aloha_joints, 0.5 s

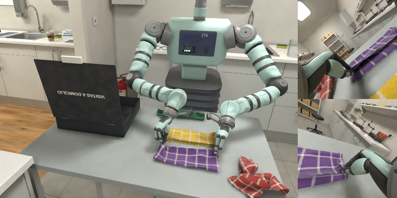R joints 44 21 -53 87 34 -110 142, 543 -101 29, 27 10 -96, 71 -70 12, 0, tips 12 35 106, 15 43 105, 6 37 54. L joints 38 38 -58 95 1 -53 98, 555 111 29, 44 -18 -88, -88 8 -46, 0, tips 12 -33 105, 14 -45 106, 5 -37 54. Torso joints 312. Base. Camera 1310 -8 598, -89 -18 -43, -20 98 1
[0.664, 0.669, -1.019, 1.655, 0.019, -0.924, 1.707, 0.00, 0.012, -0.033, 0.105, 0.014, -0.045, 0.106, 0.005, -0.037, 0.054, 0.769, 0.367, -0.920, 1.521, 0.592, -1.922, 2.477, 0.00, 0.012, 0.035, 0.106, 0.015, 0.043, 0.105, 0.006, 0.037, 0.054, 0.312, 0.000, 0.000, 0.000]

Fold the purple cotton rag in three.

[0.648, 0.665, -1.015, 1.658, -0.013, -0.922, 1.714, 0.00, 0.013, -0.041, 0.103, 0.015, -0.037, 0.103, 0.005, -0.037, 0.054, 0.764, 0.365, -0.922, 1.524, 0.588, -1.923, 2.480, 0.00, 0.013, 0.044, 0.103, 0.016, 0.036, 0.103, 0.006, 0.037, 0.055, 0.312, 0.000, 0.000, 0.000]
